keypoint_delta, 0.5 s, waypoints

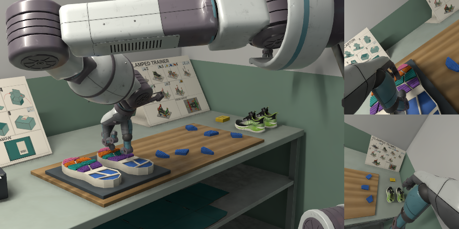R 388 205 1727, 0 100 0, -31 0 95, 119, tips 21 -14 152, 30 130 154, 6 130 155. L -171 469 1389, 0 100 0, 70 -1 -71, 22, tips 25 -30 133, 25 -88 136, 9 -55 81. Base. Camera 539, 0 24 97, 100 0 0

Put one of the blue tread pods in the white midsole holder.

R500501500 L618497644503500496499501504t499501500i500501499m500500511 B500500500
